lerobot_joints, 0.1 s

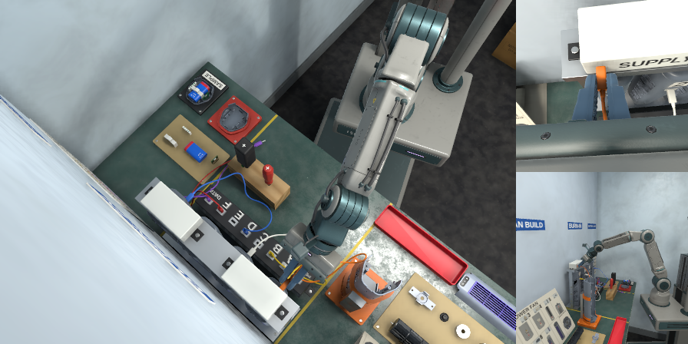R joints 5 17 2 92 -25 31 -145, 694 -82 374, 64 -24 -73, -36 -93 0, 10. Torso joints 464. Camera 803 -52 1351, -30 -17 -94, -37 93 -5
{"j1.pos": 4.5, "j2.pos": 17.2, "j3.pos": 1.7, "j4.pos": 91.9, "j5.pos": -24.7, "j6.pos": 31.4, "j7.pos": -145.5, "grip.pos": 9, "t1.pos": 463.7}

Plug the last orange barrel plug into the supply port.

{"j1.pos": 4.4, "j2.pos": 17.1, "j3.pos": 1.6, "j4.pos": 92.1, "j5.pos": -25.0, "j6.pos": 31.6, "j7.pos": -145.3, "grip.pos": 0, "t1.pos": 463.7}
